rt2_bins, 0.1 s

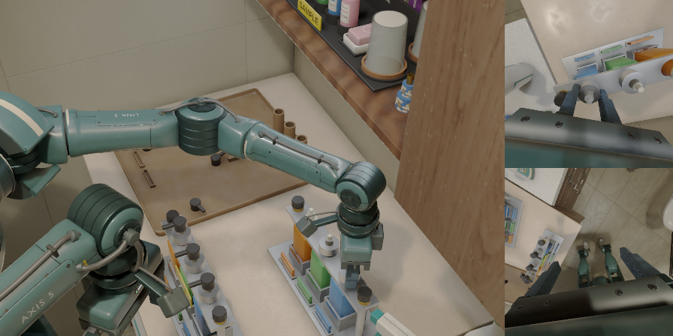R 417 -9 353, 0 0 -100, 0 -100 0, 110. L 603 358 140, 1 0 -100, -32 95 0, 35. Base. Camera 750 -380 1063, -30 67 -67, 92 39 -2

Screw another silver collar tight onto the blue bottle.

0 128 128 128 128 128 128 0 128 128 128 128 128 128 150 128 128 128
